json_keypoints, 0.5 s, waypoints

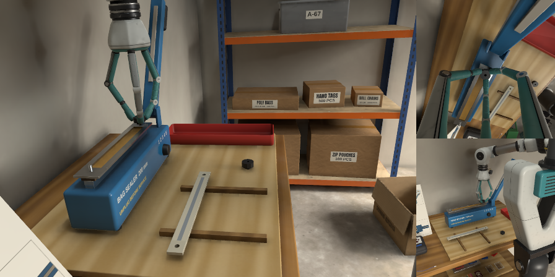R 632 -114 134, 0 0 -100, -100 9 0, 19, tips 0 -17 198, 13 8 198, -13 9 198. Base. Camera 351 551 349, 18 -91 -36, -98 -17 -6
{"arm": {"points": [632.2, -114.3, 254.3, 651.9, -115.9, 134.3, 612.8, -112.5, 134.3], "thumb": [0.0, -16.6, 197.6], "index": [13.3, 8.0, 198.2], "middle": [-13.5, 8.8, 198.2]}, "base": [0.0, 0.0, 0.000]}

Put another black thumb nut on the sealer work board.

{"arm": {"points": [632.5, -114.3, 255.3, 641.6, -89.0, 135.4, 623.9, -138.4, 135.1], "thumb": [0.0, 12.1, 185.8], "index": [-23.7, -14.8, 177.3], "middle": [23.6, -15.9, 177.2]}, "base": [0.1, 0.4, 0.000]}
